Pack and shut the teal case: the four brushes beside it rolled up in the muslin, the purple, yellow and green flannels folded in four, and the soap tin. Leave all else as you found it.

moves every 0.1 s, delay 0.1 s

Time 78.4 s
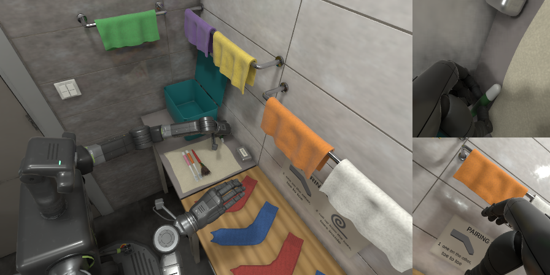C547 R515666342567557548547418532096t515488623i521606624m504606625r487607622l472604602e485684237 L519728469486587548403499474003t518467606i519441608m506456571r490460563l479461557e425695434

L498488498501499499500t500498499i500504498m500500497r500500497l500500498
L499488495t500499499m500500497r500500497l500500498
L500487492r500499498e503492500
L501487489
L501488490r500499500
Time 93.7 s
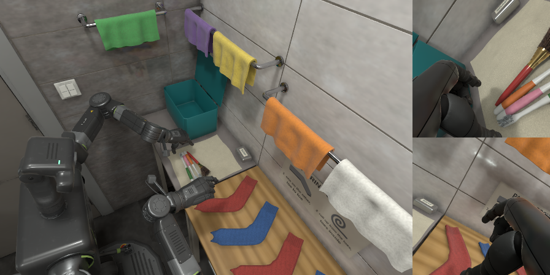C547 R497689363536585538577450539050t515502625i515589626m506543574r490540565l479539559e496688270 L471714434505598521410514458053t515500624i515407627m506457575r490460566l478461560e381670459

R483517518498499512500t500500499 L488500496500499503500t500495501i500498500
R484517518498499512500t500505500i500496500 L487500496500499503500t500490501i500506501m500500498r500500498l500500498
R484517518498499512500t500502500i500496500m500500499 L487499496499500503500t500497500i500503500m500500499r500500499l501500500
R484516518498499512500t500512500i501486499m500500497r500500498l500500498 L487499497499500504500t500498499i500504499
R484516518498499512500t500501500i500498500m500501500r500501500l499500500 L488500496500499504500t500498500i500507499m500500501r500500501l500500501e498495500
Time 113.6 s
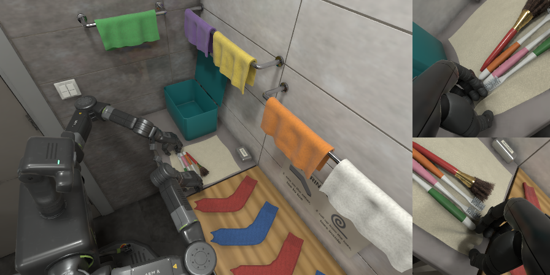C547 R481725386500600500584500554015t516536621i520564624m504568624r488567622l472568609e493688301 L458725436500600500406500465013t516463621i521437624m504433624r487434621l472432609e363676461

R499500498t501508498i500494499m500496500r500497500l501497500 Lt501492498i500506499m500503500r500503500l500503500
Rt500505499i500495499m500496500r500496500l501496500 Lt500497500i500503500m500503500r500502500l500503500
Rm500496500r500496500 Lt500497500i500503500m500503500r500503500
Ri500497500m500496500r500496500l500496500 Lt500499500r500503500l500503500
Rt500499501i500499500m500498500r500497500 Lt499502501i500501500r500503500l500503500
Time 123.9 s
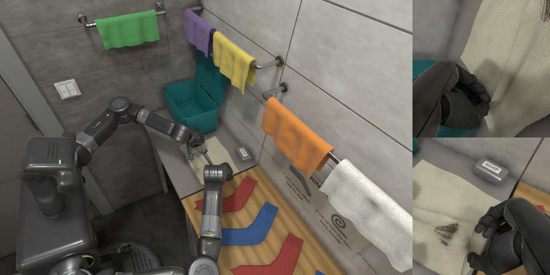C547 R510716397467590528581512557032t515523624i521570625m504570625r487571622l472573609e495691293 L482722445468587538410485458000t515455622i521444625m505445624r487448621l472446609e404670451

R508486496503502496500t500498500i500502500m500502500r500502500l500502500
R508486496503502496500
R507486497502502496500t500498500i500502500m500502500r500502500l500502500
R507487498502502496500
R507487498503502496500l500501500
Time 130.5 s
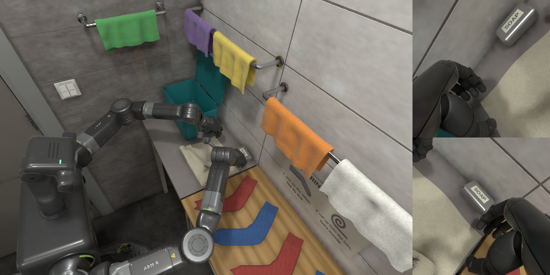C547 R526713408491599509572500569044t515518624i521576625m504576625r487577622l472579609e490681313 L506714452494598518404500471044t515482624i521423625m504424625r487423622l472421609e408672449

R502517506 L502517502
R501515504 L502515500
R500514501 L501513500
R499511500 L500511499
R500508499 L499508499
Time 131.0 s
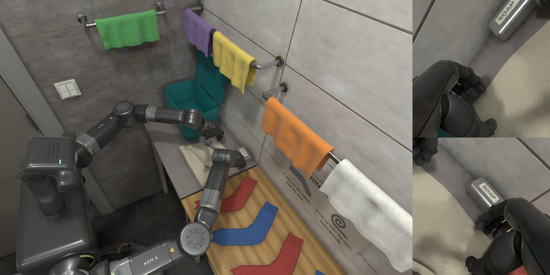C547 R527722411491599509572500570044t515517624i521576625m504576625r487577622l472579609e488685315 L508722453494598519404500472044t515482624i521423625m504424625r487423622l472421609e409675449

R500505499 L499505499
hold
hold
R499499498
hold
hold
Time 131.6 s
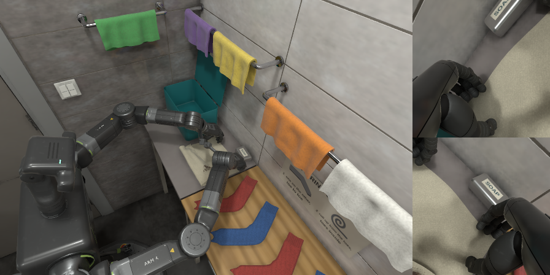C547 R527724411491599509572500570044t515517624i521576625m504576625r487577622l472579609e488686315 L508724453495598519404500472044t515482624i521423625m504424625r487423622l472421610e408676449

hold
hold
L500498498
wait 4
L499499498
hold
R499500499 L499500499
R499501499 L499501500
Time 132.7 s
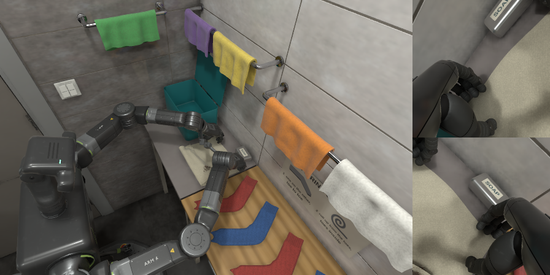C547 R527724411491599509572500570044t515517624i521576625m504576625r487577622l472579609e488686315 L508724453495598519404500472044t515482624i521423625m504424625r487423622l472421610e408676449

R499502499 L499502500
R499502499
R499503499 L499503500
hold
hold
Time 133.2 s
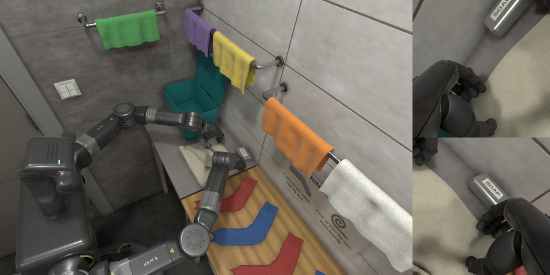C547 R527725411492599509572499569044t515517624i521576625m504576625r487577622l472579609e488686315 L508725453495598519404501472044t515482624i521424625m504424625r487423622l472421609e408677449

Li501500500
hold
hold
Rm500501501
hold
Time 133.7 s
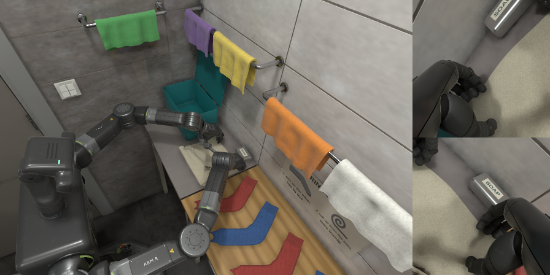C547 R527725411492599510572499569043t515517624i521576625m504576625r487577622l472579609e488686315 L508725453496598519404501472044t515483624i521424625m504424625r487423622l472421609e408677449

Rt500501500r500499500 Lr500501500
Rt500505500i500495500m500496501r500494500l500495500 Lt500495500i500504500m500505500r500506500l500504500
hold
Rt500505500i500495500r500494500l500495500 Lm500505500r500506500l501504500
Rt500505500i500495500m500496500r500494500l500495500 Lt500496500i500504500m500505500r500506500l501504500
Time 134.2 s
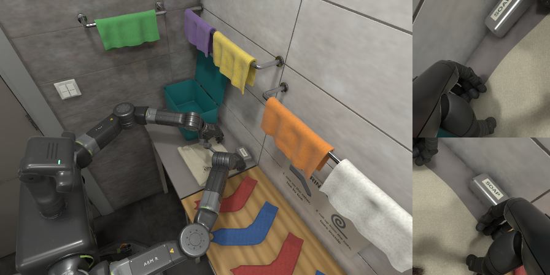C547 R527725411492599510572499570036t515521625i521572625m504573625r487572622l472575609e488686315 L508725453496598519404501472037t515479624i521425625m504428625r487428622l472424609e408677449

Rt500504500i500495500m500496500r500494500l500495500 Li500504500m500505500r500506500l500504500
Rt500504500i500495500m500496500r500494500l500495500 Lt500496500i500504500m500505500r500506500l500504500
Rt500505500i500495500m500496501r500494500l501495500 Lt500496500i500505500m500505500r500506500l500504500
Rt500505500i500495500m500496501r500494500l501494500 L498503499t500496500m500505500r500506500l500505500
Rt500505500i500495500m500496501r500494500l500495500 Lt500496500i500505500m500505500r500506500l500505500
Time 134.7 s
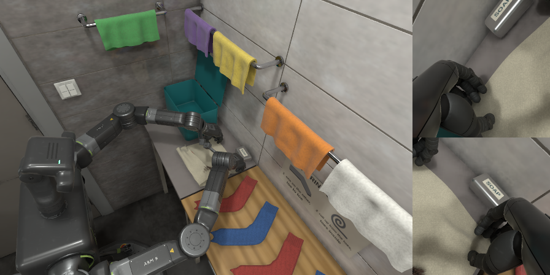C547 R527725411492599510572499570023t515528625i521564625m504568625r487562622l472567609e488686315 L508724453496598519404501472027t515473624i521427625m504436625r487437622l472430610e408677449

Rt500505500i500495500m500496500r500494500l500495500 Lt500496500i500505500m500505500r500506500l500506500
Rt500505500i500495500m500495500r500494500l500495500 Lt500496500i500505500m500505500r500506500l500506500
Rt500505500i500495500r500494499l500495500 Lt500496500i500506500m500505500r500506500l500506500
Rt499505500i500495500m500496501r500494499l500495500 Lt500496500i500506500m500505500r500506500l500506500
Rt499506500i500494500m500496501r500494500l500495500 Lt500496500i500507500m500505500r500506499l500506500
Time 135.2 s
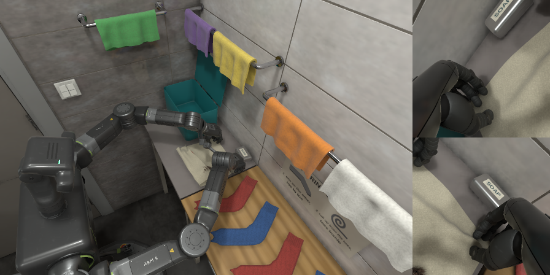C547 R527725412492599510572499570010t516535625i521557626m504563625r487553622l472559609e488686315 L508724453496598519404501472015t515467624i521431626m504444625r487447622l472440610e408677449

R500503497t500506500i500494500m500496501r500495500l500494500 Lt500496500i500508499m500505500r500505499l500506500
Rt500506499i500494499m499495500l500494500 L498503500t499496500i500508499m500505500l500506500
Rt500507499i500494498m499495500l500494500 Lt499496500i500508499m500505500r500502500l501506500
R500503497i500494498m500501500 Lt500495500m500505500l501505499
Rt501507498m500501500r500501500l501500500 Lt500495500i499506500
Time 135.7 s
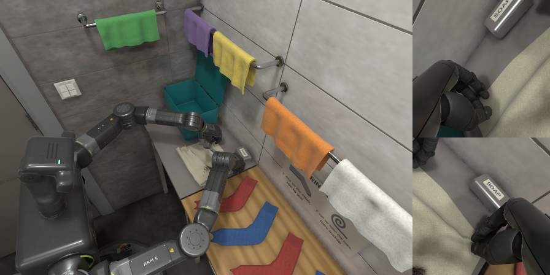C547 R527725412492599510572499570000t514540625i521552626m504556625r487547621l472550610e488686315 L508724453496598518404501472001t515462624i522439626m504451626r487453621l472449610e409677449

R500503497t502514495i499490497m500498499l501501500 Lt500495500i499506500
Rt502521491i498486494m500495498 Lt500494500i499506500m500501499
Rt503522490 Lt500494499i500507499
Rt503521491 Li500507499
Ri499487495 Li500507499
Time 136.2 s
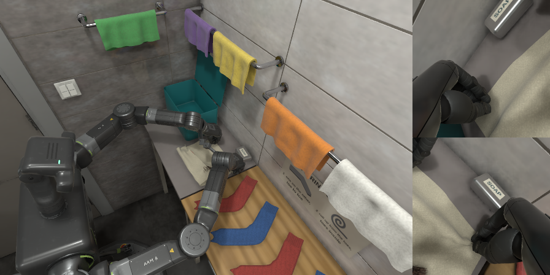C547 R527725412491599509572500570000t513543624i520551626m504555624r487548621l473550610e488686315 L508724453496598519404501472000t515457625i521446626m504452626r487453621l473451609e409677449

Lt500496499i500507498
Lt500493498i499505498m501503499
Lt501485495i499508497m501505498
R500503497 L498502499t502477491i499510495m501507496
Lt503476490i499511495
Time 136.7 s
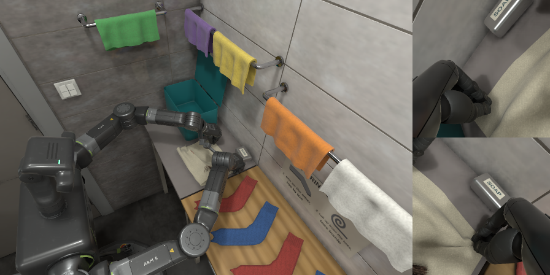C547 R527725412491599509572500570000t512543624i520551626m504555624r487548621l473550610e488686315 L508725453495598518404500472000t514458625i521450625m504452626r487453621l473451609e409677449

hold
Lt503477491
L499502500
hold
L499503500
R501503498
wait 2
R500501498 L499501500
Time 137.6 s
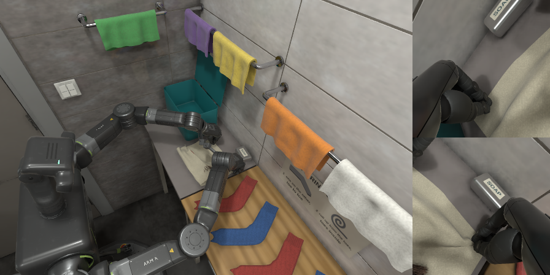C547 R527725411491599509572500570000t512543624i520551626m504555624r487548621l473550610e488686315 L508725453495598518404501472000t514457625i521451625m504453626r487453621l473451609e409677449

R500499497 L498499499
R500496497 L498496499
R500493497 L498493499
R499490497500500499500 L498490498500500500500
R498489497 L498490497
R498490497 L498490498
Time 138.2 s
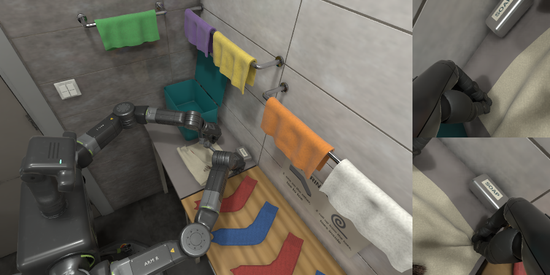C547 R527723411492599509572500570000t512543624i520551626m504555624r487548621l473550610e489685314 L507723453495598518404500472000t514457625i521451625m504453626r487453621l473451609e408675450

R499491497 L499491498
R499492497499500500500 L499492498t501500499i500499500m500497499r500496500l500496500
R499493498 L499494498
L499496499m500498500
Lt501497499
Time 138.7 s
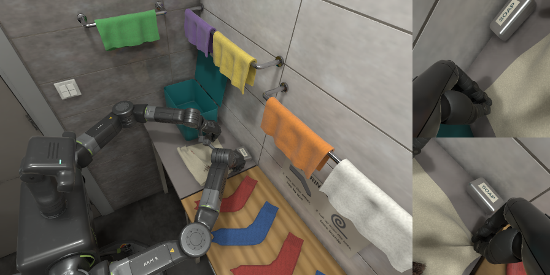C547 R526719410492599508572500570000t512543624i520552626m504555624r487548621l473550610e489683314 L507719453495598518404500472000t514460625i521451625m504450625r487450621l473448609e408674450

Lt501496499
hold
Li500498500
Lt501497499
hold
R500499498
Lt501496499
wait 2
L499499498499501500500t501498499i500496501m500499500r500499500l500498501
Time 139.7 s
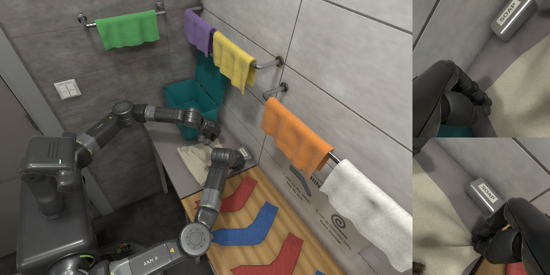C547 R526719410492599508572500570000t512543624i520552626m504555624r487548621l473550610e489683314 L507719453494598518404500472000t513460625i521451625m504450625r487449621l473447609e408674450

hold
L500499497498502500500t501505499i501491500m500492500r500493500l500494500
L500499496497503500500t501500500i501496501m500498500r500498500l500499500
L500499496497504499500t501505500i500490501m500494500r500494500l500494500
L500499497497504499500t500502500i500497500m500498500r500498500l500497500
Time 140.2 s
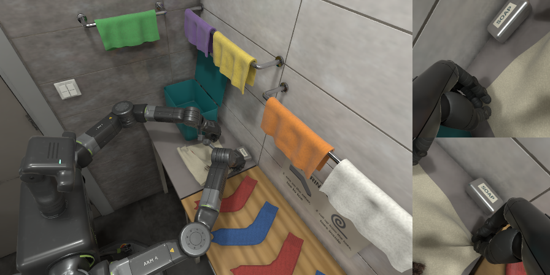C547 R526719410492599508572500570000t512543624i520552626m504555624r487548621l473550610e489683314 L507719452495599515403499476003t514462625i522444626m504445625r487445621l472443610e407675450

L500499496497504499500t500507500i500492500m500492500r500492500l500494500
L500499496497504499500t501501500i500500499m500499500r500499500l500499500
L500500496497504499500t501505500i499495499m500495500r500494500l500494500
L499500497497504499500t501501500i499500499m500499500r500499500l500498500
L499500496496504499500t500507500i500494500m500493500r500493500l500493500
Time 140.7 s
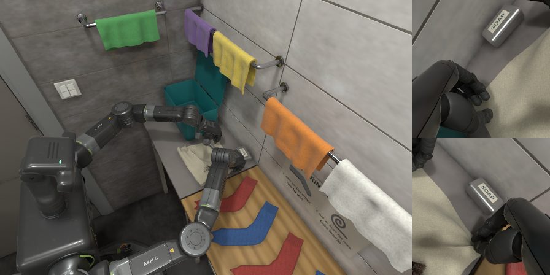C547 R526719410492599508572500570000t512543624i520552626m504555624r487548621l473550610e489683314 L507720450498600510401499483015t515468624i521438625m504438625r487438621l472435609e406676451

L500499496497504499500t500502500i500498500m500498500r500498500l500499500
L500501496497504500500t500506500i500493500m500494500r500494500l500494500
L500503497498503500500t500510500i500490500m500490500r500490500l500490500
L500506498t500515500i500485500m500485500r500485500l500486500
L499507498t500514500i500487500m500486500r500488500l501489500
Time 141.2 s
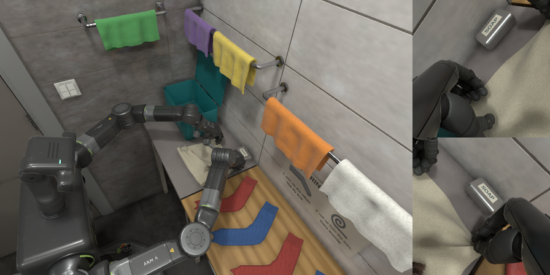C547 R526719410492599508572500570000t512543624i520552626m504555624r487548621l473550610e489683314 L508722449499600505401499489039t515480624i521426625m504426625r487425622l472424610e406678451

L499507499m500492500r500492500l500492499
L499505499
L500502499
Ll500499500
hold
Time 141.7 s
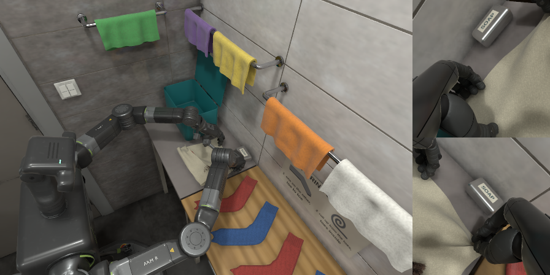C547 R526719410492599508572500570000t512543624i520552626m504555624r487548621l473550610e489683314 L508724449499600505401499489056t515489624i521418625m504418625r487417622l472415609e406680451

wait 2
L499500499
L499501499
L499502499
L499503499
L499504499
hold
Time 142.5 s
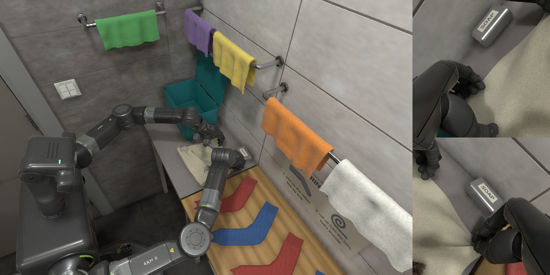C547 R526719410492599508572500570000t512543624i520552626m504555624r487548621l473550610e489683314 L508725449500600505401500489056t515489624i521418625m504418625r487417622l472415609e405680451

L499504499i500499500
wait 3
Lt500495500i500505501m500505500r500505500l500506500
hold
Lt500495500i500505500m500505500r500505500l500506500
L498503499t500496500i500505500m500505500r500505500l500506500
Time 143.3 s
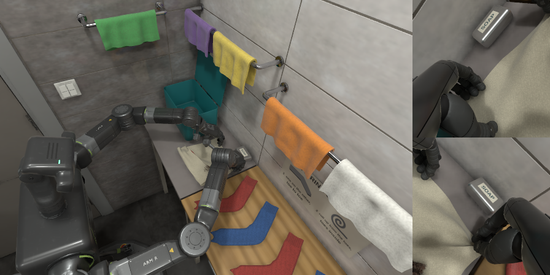C547 R526719410492599508572500570000t512543624i520552626m504555624r487548621l473550610e489683314 L508725449500600505401501489048t515485624i521420626m504423625r487422622l472421609e405680451

Lt500496500i500505500m500505500r500505500l500506500
Lt500496500i500505500m500505500r500505500l500506500
Lt500496500i500506500m500505500r500505500l500506500
Lt500496500m500505500r500505500l500505500
Lt500495500i500506500m500505500r500505500l500505500
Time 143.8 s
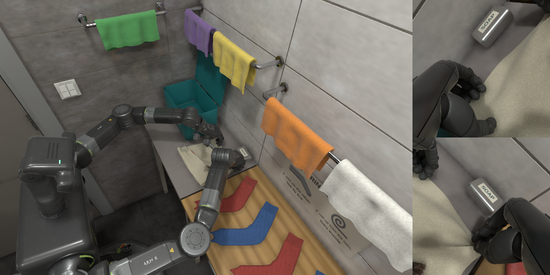C547 R526719410492599508572500570000t512543624i520552626m504555624r487548621l473550610e489683314 L508725449500600505401501489036t515479625i521425626m504431625r487430622l472431609e405680451

Lt500495500i500506500m500505500r500505500l500505500
Lt500495500i501506500m500505500r500505500l501505500
L498503499t500495500i501506500m500505500r500505500l501505500
Lt500495500i500507500m500505500r500505500l500505500
Lt500495500i500507500m500505500r500505500l500505500
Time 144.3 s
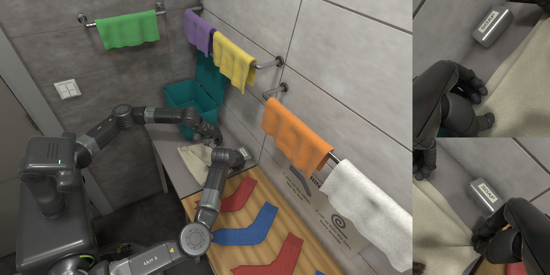C547 R526719410492599508572500570000t512543624i520552626m504555624r487548621l473550610e489683314 L508725449500600505401501489022t515472625i521432626m504439626r487438622l473439609e405680451

Lt500495500i500507500m500506500r500505500l500505500
L498503499t500495500i500507500m500506500r500505500l500505500
Lt500495500i500507500m500506500r500505500l500505500
Lt500495500i500508500m500506500r500506500l500505500
L498503499t500494499i500508499m500506499r500506500l500505500
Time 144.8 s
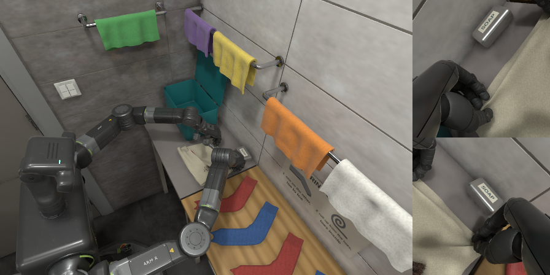C547 R526719410492599508572500570000t512543624i520552626m504555624r487548621l473550610e489683314 L508724449500600505401501489005t515465625i521441626m504448626r487446622l472447609e405680451

Lt500494500i500508499m500506500r500506500l500505500
Lt499495500i500507499m500504500r501505500
Lt499495500i500506499
Lt499492499i500506498
Lt500493498i499504499m500503499
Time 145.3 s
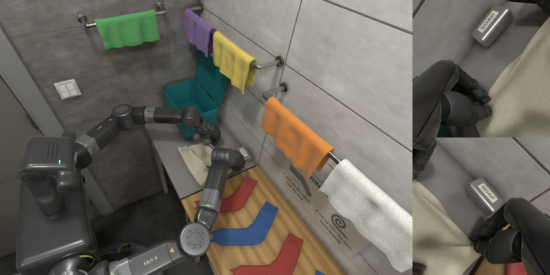C547 R526719410492599508572500570000t512543624i520552626m504555624r487548621l473550610e489683314 L508725449500600505401500489000t515461626i522448626m504452626r488453622l472451609e405680451

Lt501485495i499509497m501505498
L499502499t502478491i498513495m501507496
Lt502476490i498514494
hold
L498503499
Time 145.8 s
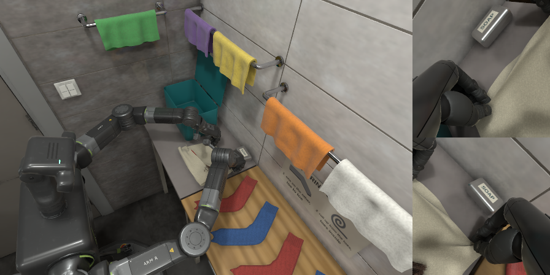C547 R526719410492599508572500570000t512543624i520552626m504555624r487548621l473550610e489683314 L508725449499600505401500489000t514460625i519447626m504453626r488453622l472451609e406680451

hold
hold
L498501500
L498498500
L497494500
L497490500
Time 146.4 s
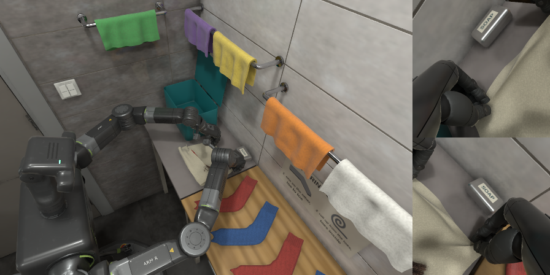C547 R526719410492599508572500570000t512543624i520552626m504555624r487548621l473550610e489683314 L507724449499600505401499489000t514460625i519447626m504453626r488453622l472451609e405680451

L497488500500501500500
L497487499
L498490499
L498493499
L499496500
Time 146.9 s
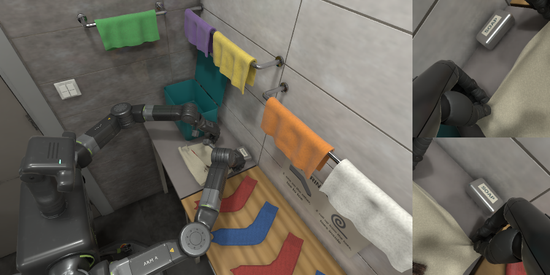C547 R526719410492599508572500570000t512543624i520552626m504555624r487548621l473550610e489683314 L506720449499600505401499489000t514460625i519447626m504453626r488453622l472451609e405678451

hold
hold
hold
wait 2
R498497497501500499500 L497496497500499499500
R495494496 L495492495501499499500
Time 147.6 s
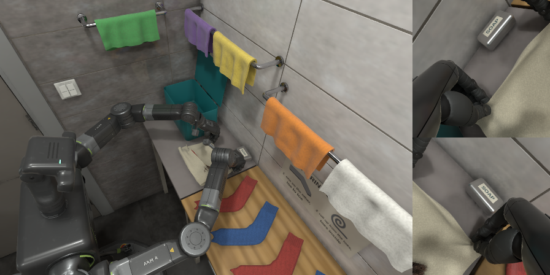C547 R526719410492599508572500570000t512543624i520552626m504555624r487548621l473550610e489683314 L506719449499600505401499489000t514460625i519447626m504452626r488453622l472451609e404678452

R493490495501500498500 L492487493501499498500
R491487494501500498500 L490483491502498497500
R490486494502500498500 L489482491502498497500
R489486494502500498500 L489483490501498497500
R488488494502500497500 L487486490501498497500
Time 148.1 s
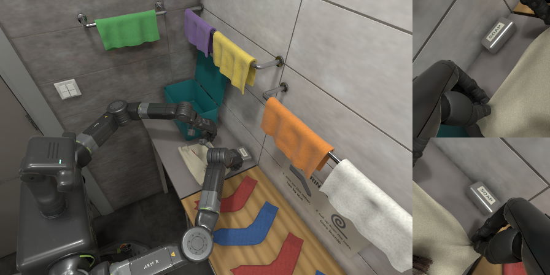C547 R523714408495599511572496569000t512543624i520551626m504555624r487548621l473550610e491681309 L502712446503600507401504486000t514460625i519447626m504453626r488453622l472451609e399675454

R487490493502500497500 L485487490501499497500
R485491491502500497500 L483489490501499497500
R484492491502500497500 L483490490500499497500e483496506
R484492491502501497500 L482492490500499496500
R484493491502501497500 L482492490501499496500
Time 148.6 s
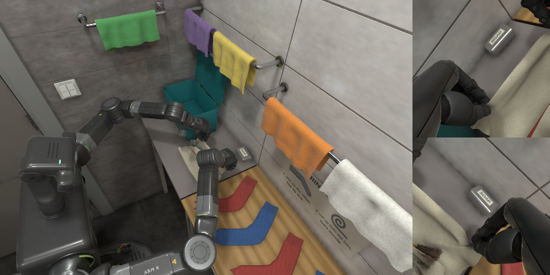C547 R516710405501599514572490569000t512543624i520551626m504555624r487548621l473550610e493681303 L495707442509599508402510484000t514460625i519447626m504453626r488453622l472451609e391674457

R484494491502500497500 L482494489501499496500
R484497491503500497500 L481497489501499496500
R484499490503500497500 L481501489501498496500
R483501490503500496500 L482503489501498496500
R484501490502501496500 L482504489500499496500
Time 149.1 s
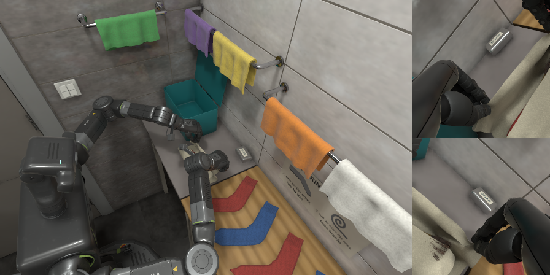C547 R508708401507598518571482568000t512543624i520551626m504555624r487548621l473550610e495682297 L486706437516598511403518482000t514460625i519447626m504452626r488453622l472451609e382675460

R484502491502501496500 L481504489500499496500
R484502491503500497500 L481505490501499496500
R484504491503500497500 L482507490501500496500
R485506491503500497500 L484509490501500496500
R486507492503500497500e500512495 L484510491501500496500
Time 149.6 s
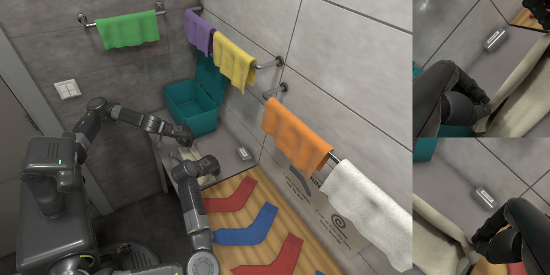C547 R501710398514596523570474566000t512543624i520551626m504555624r487548621l473550610e496685293 L477709433523597512405525481000t514460625i519447626m504452626r488453622l472451609e373678461

R486508492503500498500 L484512491501500497500
R485508492502500498500 L484512492501501497500
R486508492502501497500 L485513492501501497500
R488509492502501497500 L487513493501500497500e487503500
R491508494502500498500 L490511493501500497500
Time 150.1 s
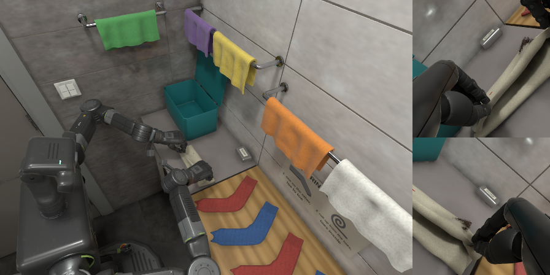C547 R494714394519594527569468565000t512543624i520551626m504555624r487548621l473550610e495690291 L469716429529595513407531482000t514460625i519447626m504452626r488453622l472451609e365681461

R493506495502500499500 L493508495500500498500
R496503497 L496504497
L498501498
hold
hold
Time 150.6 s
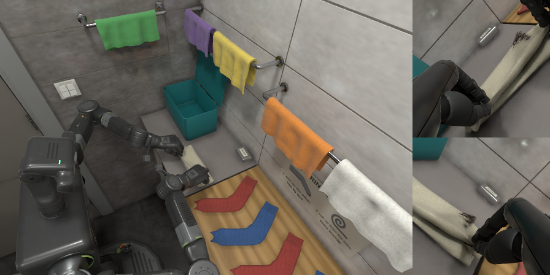C547 R492717393520594529569466564000t512543624i520551626m504555624r487548621l473550610e495691290 L467719428531594513408534482000t514460625i519447626m504452626r488453622l472451609e363682461

hold
hold
L500498499501500499500
L500499500
hold
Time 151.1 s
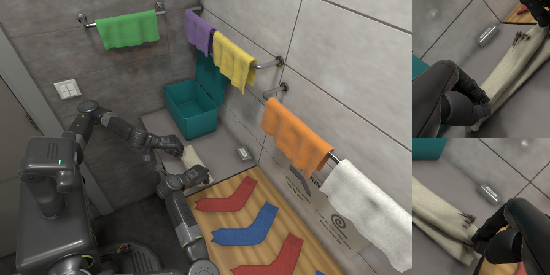C547 R492717393520594529569466564000t512543624i520551626m504555624r487548621l473550610e495691290 L467719428532594514408534482000t514460625i519447626m504452626r488453622l472451609e363682461

hold
hold
hold
hold
hold
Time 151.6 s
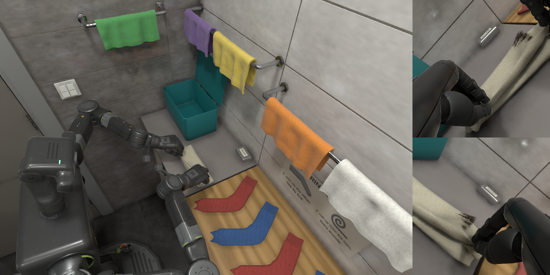C547 R492717393520594529569466564000t512543624i520551626m504555624r487548621l473550610e495691290 L467719428532594514408534482000t514460625i519447626m504452626r488453622l472451609e363682461

hold
hold
hold
R502496500 L503494500500500501500
R505492502499500501500 L506490502
R508488504498499501500 L510484504499500502500
